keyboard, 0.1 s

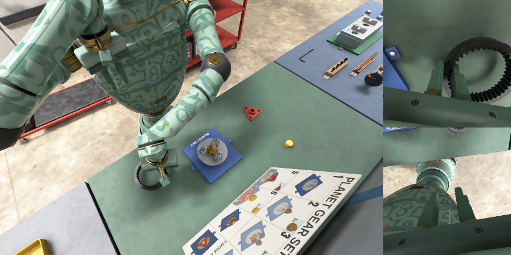R -227 366 401, 0 100 0, -73 0 -69, 27. L -123 646 237, 2 100 0, -99 2 -13, 13. Base. Camera 690, -4 84 55, 100 4 0

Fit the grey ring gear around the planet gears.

L> d12 r18 w4 x13
